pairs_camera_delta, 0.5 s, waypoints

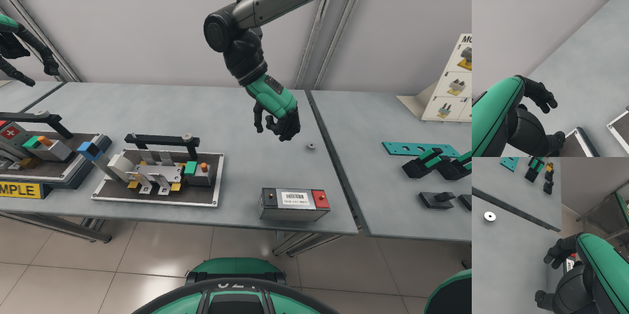R 88 -64 387, 0 65 76, 93 29 -24, 42, tips 15 18 124, 24 76 126, 6 75 125, -10 40 66, -22 39 59. L -436 -184 348, 0 62 79, -17 77 -61, 36, tips 15 -21 124, 24 -72 125, 7 -72 126, -10 -40 66, -22 -39 59. Base. Head 0 45. Camera 435, 0 -61 -79

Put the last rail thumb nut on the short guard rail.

R: position x=+0 y=+0 z=+0 thumb thumb_x=+0 thumb_y=+0 thumb_z=+0 index index_x=+0 index_y=+1 index_z=+0 middle middle_x=+0 middle_y=+1 middle_z=+0 ring ring_x=+0 ring_y=+0 ring_z=+0 little little_x=+1 little_y=+0 little_z=+0 | L: position x=+0 y=+0 z=+0 rotation rx=+0.1 ry=+0.0 rz=+0.0 grip=+1 thumb thumb_x=+0 thumb_y=+0 thumb_z=+0 index index_x=+0 index_y=+0 index_z=+0 middle middle_x=+0 middle_y=-1 middle_z=+0 ring ring_x=+0 ring_y=+0 ring_z=+0 little little_x=+1 little_y=+0 little_z=-1 | base forward=+0 left=+0 turn_left=-3.5
